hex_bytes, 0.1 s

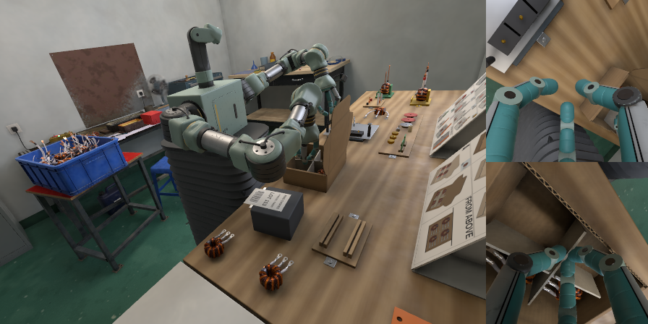R 169 418 762, -1 99 12, 37 -11 92, 1, tips 0 -10 147, 6 5 146, -6 4 146. L 332 320 983, 15 93 -33, 54 -35 -77, 25, tips 0 20 147, 18 -10 146, -18 -10 147. Base. Camera 472, -7 46 89, 99 16 0

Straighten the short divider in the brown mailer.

7EC81E8037F97F4887FFD800800800800800800800800800800800800800800800D1F800800800800800800800800800800800800
